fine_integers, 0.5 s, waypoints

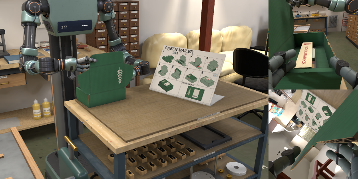R 501 -82 251, 16 98 -8, -73 6 -68, 48, tips 0 -33 145, 12 32 146, -12 32 147. L 401 106 99, 3 -98 -19, -99 -1 -11, 64, tips 0 41 145, 12 -40 147, -12 -41 146. Base. Camera 1845 -741 636, -78 53 -33, 57 82 0
50064,-8201,25098,-14775,7943,5048,4772,0,-3275,14496,1151,3188,14638,-1152,3227,14674,40140,10646,9857,13156,-14256,12083,6408,0,4084,14549,1152,-4012,14658,-1151,-4055,14644,0,0,0

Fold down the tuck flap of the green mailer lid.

49670,-7515,24652,-15799,5184,2422,4803,0,-3305,14501,1152,3242,14619,-1152,3200,14741,39990,10952,8601,13282,-14401,12007,6741,0,4494,14583,1151,-4048,14661,-1152,-4029,14676,-5,3,-1
